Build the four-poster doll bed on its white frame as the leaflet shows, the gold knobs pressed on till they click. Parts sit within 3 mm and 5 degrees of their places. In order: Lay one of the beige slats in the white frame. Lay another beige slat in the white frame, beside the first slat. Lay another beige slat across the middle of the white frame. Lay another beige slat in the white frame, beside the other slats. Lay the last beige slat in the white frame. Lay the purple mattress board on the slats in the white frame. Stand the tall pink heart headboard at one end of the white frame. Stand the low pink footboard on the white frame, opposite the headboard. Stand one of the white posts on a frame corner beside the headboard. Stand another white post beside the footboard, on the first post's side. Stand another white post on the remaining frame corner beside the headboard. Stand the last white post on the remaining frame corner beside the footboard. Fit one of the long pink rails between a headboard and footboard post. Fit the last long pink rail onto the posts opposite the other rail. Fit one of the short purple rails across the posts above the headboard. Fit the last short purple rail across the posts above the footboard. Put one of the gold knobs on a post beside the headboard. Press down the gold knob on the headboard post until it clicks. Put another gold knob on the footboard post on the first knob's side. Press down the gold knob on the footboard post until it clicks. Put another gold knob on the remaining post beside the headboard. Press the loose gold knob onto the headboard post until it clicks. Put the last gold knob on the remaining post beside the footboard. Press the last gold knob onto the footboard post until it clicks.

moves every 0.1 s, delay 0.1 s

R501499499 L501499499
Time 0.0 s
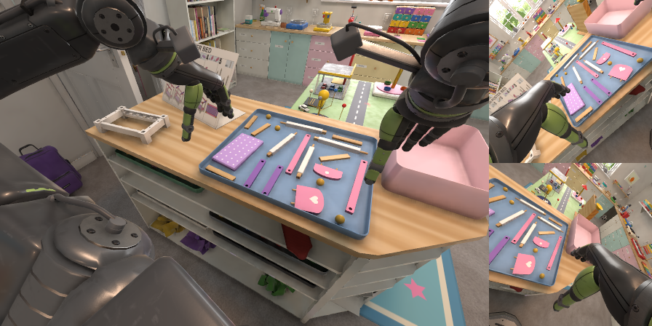C543 R555555313500600499564501577096t515488623i521606624m504606625r487607622l472604602e597517243 L481555341500600500435500424096t515512623i521394624m504394625r487393622l472396602e395530306 E540542

R501497499 L501497499
R500493499e499493501 L501492499e500494500
R500486499e499486501 L500486499e499487500
R501480499e500480501 L501480499e499481500
R501476499e499478500 L501476499e500478500
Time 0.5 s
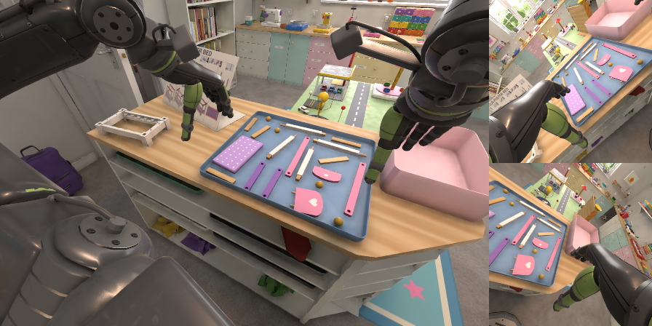C543 R555554313500600499564501577096t515488623i521606624m504606625r487607622l472604602e597518243 L481555341500600500435500424096t515512623i521394624m504394625r487393622l472396602e395531306 E540542

R501473499e498477500 L501473499e501477500
R500476499e498478500 L501475499e501479500
R500479499e499480501 L501478499e500480500
R500479499e500480501 L500479499e500481500
R500479499e500479501 L501478499e500480500
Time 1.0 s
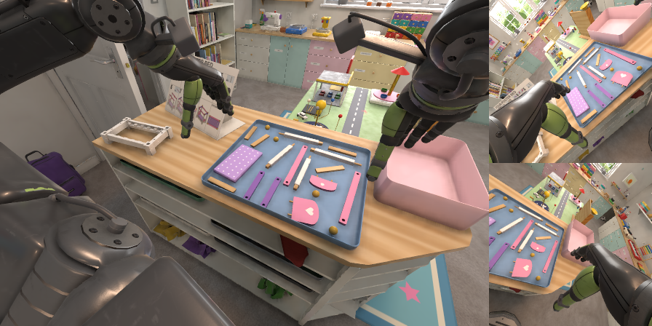C543 R555553313500600499564501577096t515488623i521606624m504606625r487607622l472604602e597516243 L481553341500600500435500424096t515512623i521394624m504394625r487393622l472396602e395529306 E540542

R501479498e500479500 L501478499e500480500
R501479498e500480500 L501479499e500481500
R501479499e499480501 L500479498e500482500
R500480499e499480501 L500480498e499482500
R500480499e499480501 L501479499e500481500
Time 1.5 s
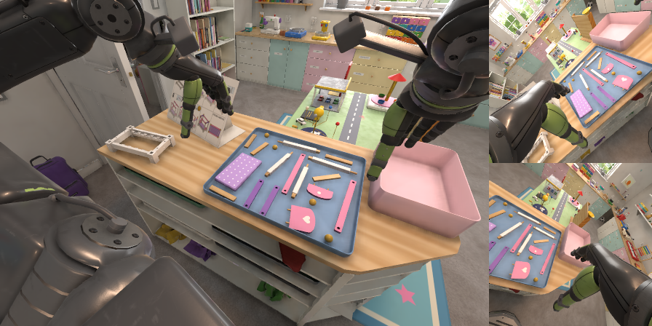C543 R555553313500600499564501577096t515488623i521606624m504606625r487607622l472604602e597517243 L481553341500600500435500424096t515512623i521394624m504394625r487393622l472396602e395530306 E540542

R500480498e500481501 L501480499e500481500
R500480498e500481501 L500480498e499481500
R500482498e500481501 L500482498e499482500
R500488498e501485501 L501487498e499487501
Re500493501 Le499494501
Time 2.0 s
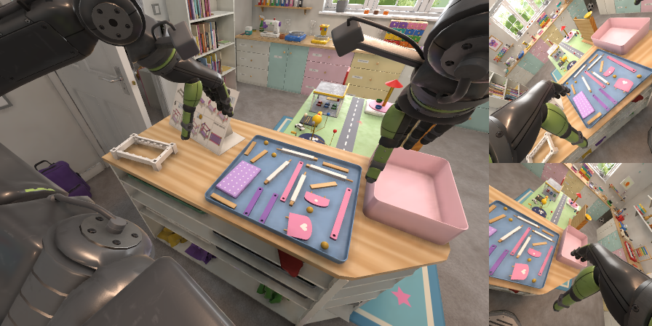C543 R555554313500600499564501577096t515488623i521606624m504606625r487607622l472604602e597517243 L481554341500600500435500424096t515512623i521394624m504394625r487393622l472396602e395531306 E540542

R501498499
hold
hold
hold
L500498499
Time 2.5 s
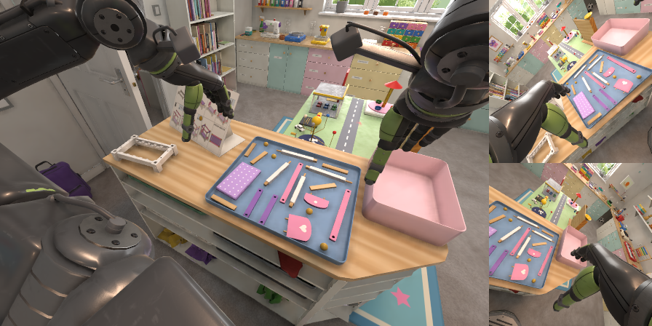C543 R555555313500600499564501577096t515488623i521606624m504606625r487607622l472604602e597517243 L481555341500600500435500424096t515512623i521394624m504394625r487393622l472396602e394530306 E540542

B501503506
B503509517
B505517531
B507523543
B508529554
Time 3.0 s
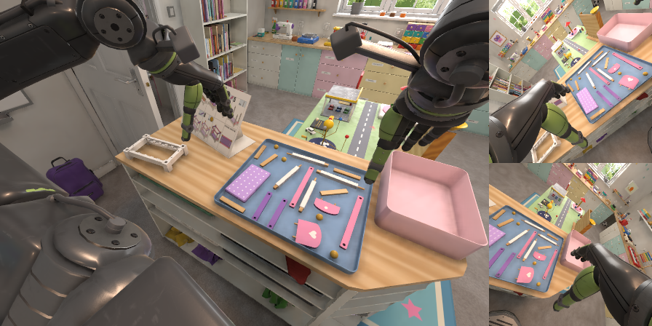C542 R555555313499600499564501577096t515488623i521606624m504606625r487607622l472604602e597517242 L481555342500600500435500424096t515512623i521394624m504394625r487393622l472396602e395531308 E540542

B509534563
B510537569
B511539572
B511540574
B510540574
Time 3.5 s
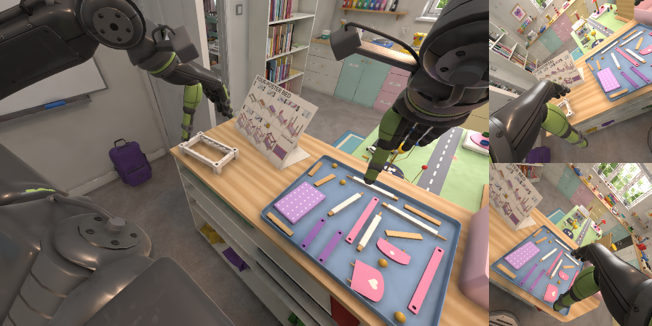C543 R555555313500600499564501577096t515488623i521606624m504606625r487607622l472604602e598517238 L481555341500600500435500424096t515512623i521394624m504394625r487393622l472396602e397531307 E540542

B509538570
B509534563
B508529555
B507524545
B505518533
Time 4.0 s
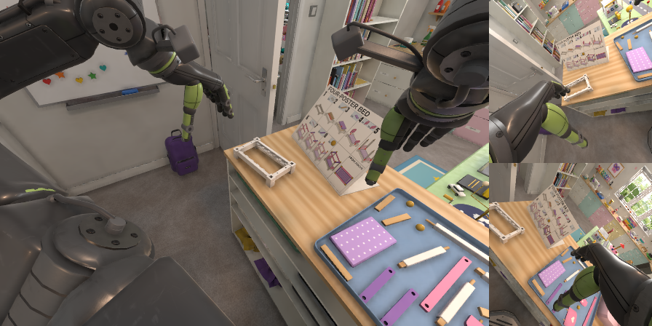C543 R556554312500600499564501577096t515488623i521606624m504606625r487607622l472604602e599517239 L481555341500600500435500424096t515512623i521394624m504394625r487393622l472396602e397530305 E540542

B504511521
B502504509
R501499497 B503503508
B508506518
B514510532
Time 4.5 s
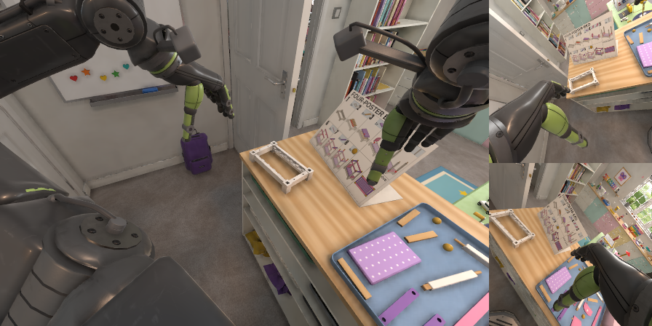C542 R556554313500600499564501577096t515488623i521606624m504606625r487607622l472604602e598517242 L481555341500600500435500424096t515512623i521394624m504394625r487393622l472396602e395530307 E540542

B519514545
B523519555
B526522563
B529524569
B530525573
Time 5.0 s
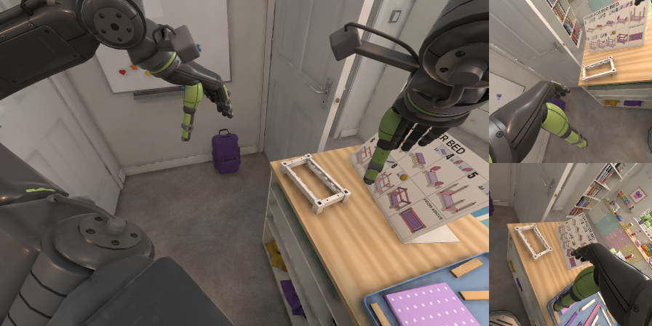C543 R555555313500600499564501577096t515488623i521606624m504606625r487607622l472604602e597517239 L481555342500600500435500424096t515512623i521394624m504394625r487393622l472396602e396531307 E540542

B530525575
B530525574
B529524571
B527523565
B524520558
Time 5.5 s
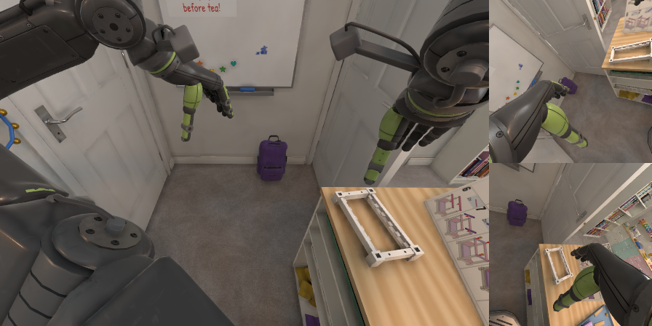C543 R555555313500600499564501577096t515488623i521606624m504606625r487607622l472604602e597517238 L481555341500600500435500424096t515512623i521394624m504394625r487393622l472396602e396530306 E540542

B520516549
B515512538
B511508525
B505504512
hold
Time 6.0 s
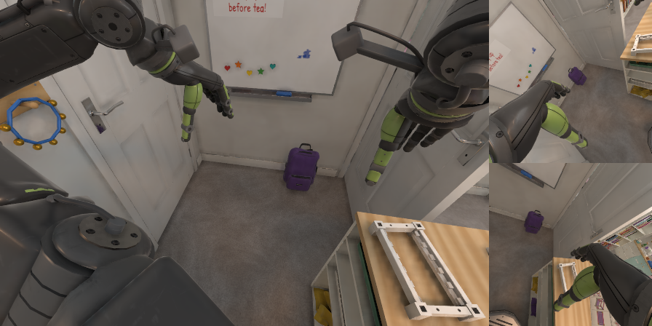C543 R555554312500600499564501577096t515488623i521606624m504606625r487607622l472604602e598517241 L481555341500600500435500424096t515512623i521394624m504394625r487393622l472396602e395530305 E540542

hold
hold
hold
hold
hold
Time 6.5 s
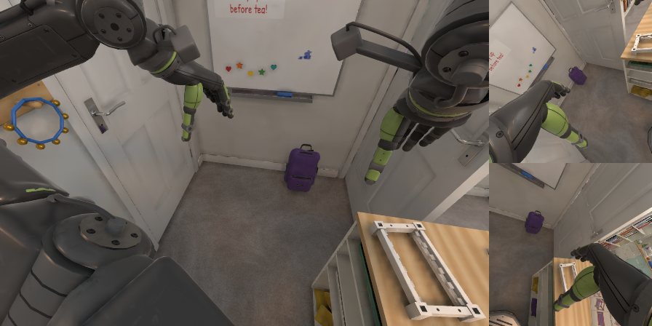C543 R555554313500600499564501577096t515488623i521606624m504606625r487607622l472604602e597517243 L481555341500600500435500424096t515512623i521394624m504394625r487393622l472396602e394530306 E540542

hold
hold
hold
E491501
E469503
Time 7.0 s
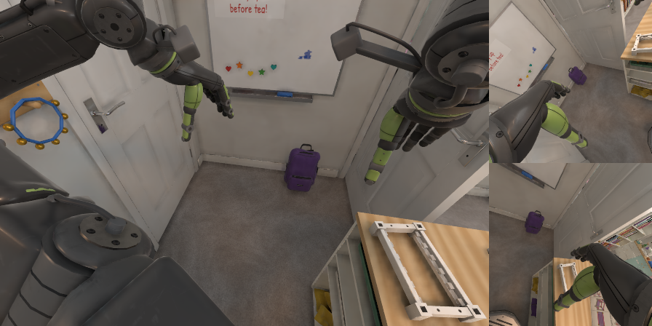C543 R555554313500600499564501577096t515488623i521606624m504606625r487607622l472604602e597517244 L480555341500600500436500423096t515512623i521394624m504394625r487393622l472396602e394530305 E540542

E438506
E406508
E379511
E359513
E349514
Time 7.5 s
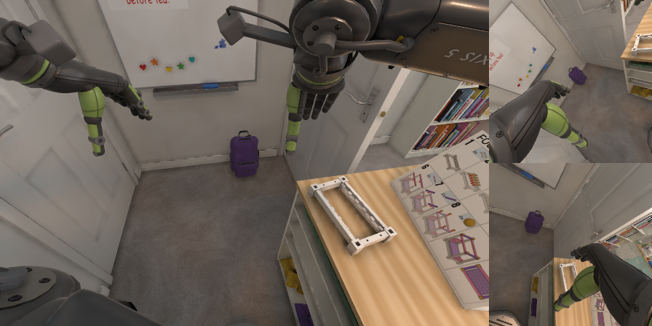C545 R515554329500600499526501596096t515488623i521606624m504606625r487607622l472604602e583516284 L436554324500600500473500404096t515512623i521394624m504394625r487393622l472396602e372530256 E515545

L501499499 E348514
R501499499 E358513
E378511
E407508
E441505
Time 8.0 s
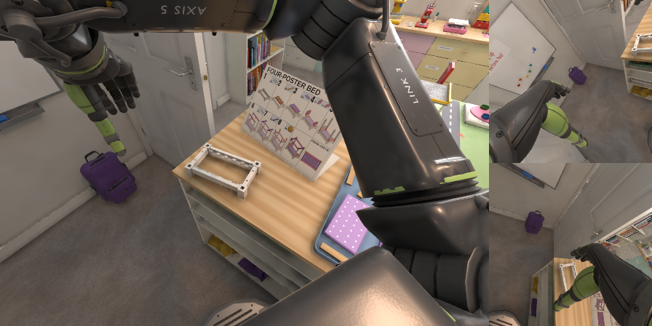C549 R442552314501600500452501588096t515488623i521606624m504606625r487607622l472604602e522515328 L388553255500600500547500412096t515512623i521394624m504394625r487393622l472396602e390528162 E471549

hold
hold
hold
hold
hold
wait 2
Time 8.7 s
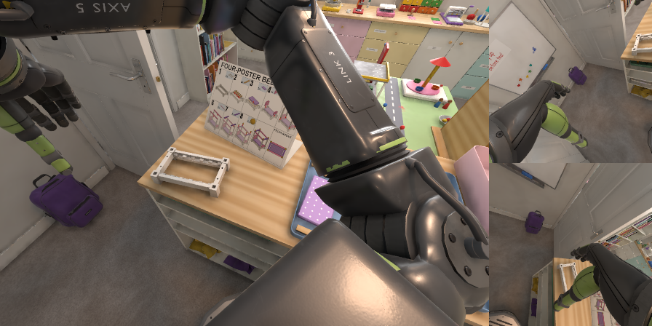C549 R430552305501600500439501580096t515488623i521606624m504606625r487607622l472604602e507515330 L386553239500600500560500420096t515512623i521394624m504394625r487393622l472396602e402528147 E463549

hold
Ri501500500r500487501l500497502
Ri502500500m501500500r500460494l502476507
Rm502500500r502439468l506444494
Ri502500500m502500500r503448451l507438465
Rr502474452l505460454
Rr501495473l502489463
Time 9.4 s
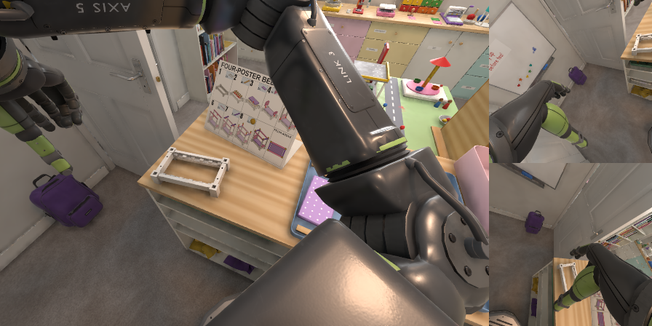C549 R430552305501600500439501580096t515488623i523605624m506606625r490541584l478541586e507515330 L386553239500600500560500420096t515512623i521394624m504394625r487393622l472396602e402528146 E463549

Rr500500490l500501487
Rl501500497
Rr500500499l501500498
R501500499499500500500
R501502499497501500500l500500499
R501504498495502500500l500501499
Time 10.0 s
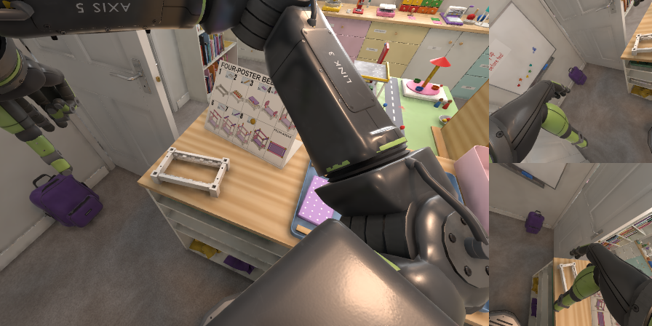C549 R430552305501600499439501580096t515488623i524605624m506606625r490540566l479538561e507515330 L386553239500600500560500420096t515512623i521394624m504394625r487393622l472396602e401528147 E463549

R500505498493502499500e499502501
R500506497492503499500e499502501
R499507496490504500500e499504501
R499509495488505500500e498506502
R499509494487506499500e498507503
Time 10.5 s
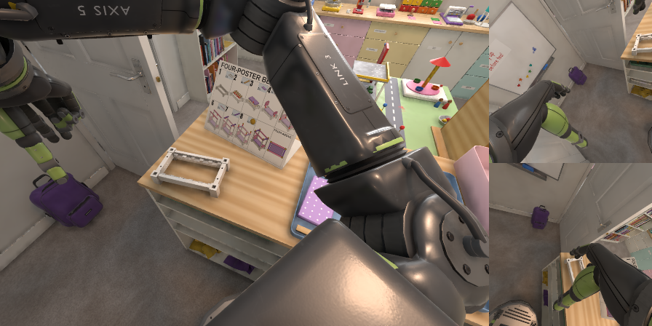C549 R429556303502599485443513581096t515488623i524605624m506606625r490540566l479539560e507517331 L386553239500600500560500420096t515512623i521394624m504394625r487393622l472396602e402528146 E463549

R498509493485506499500e497508503
R497510493483507498500e498509503
R496509492481509498500e498509503
R495509491480510498500e498511504
R495507490478511498500e499512505
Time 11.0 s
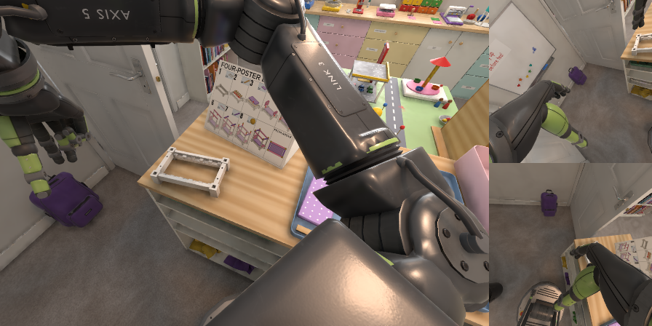C549 R427561298501590456456539580096t515488623i524605624m506606625r490540566l479539560e506521333 L386553239500600500560500420096t515512623i521394624m504394625r487393622l472396602e402528146 E463549

R494506490477512498500e499512505
R493504490476514498500e500513505
R493502490474515497500e500514505
R492499491472515496500e500515505
R491495492471516496500e502516506
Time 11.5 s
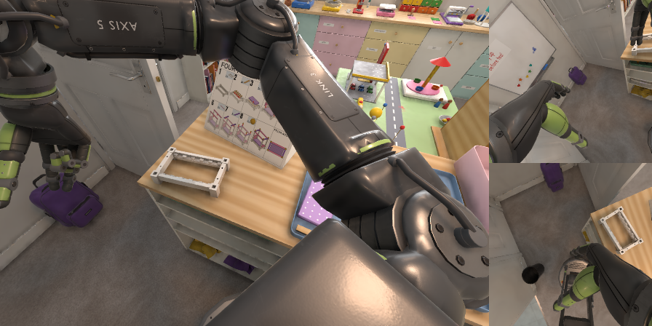C549 R422563291489562422476574563096t515488623i524605624m506606625r490540566l479539560e506528336 L386553239500600500560500420096t515512623i521394624m504394625r487393622l472396602e402528146 E463549

R491492494471517495500e503515506
R491489495470517494500e505515506
R492486497468517494500e504515506
R493482500467517493500e508517507
R495477503466516492500e509517507
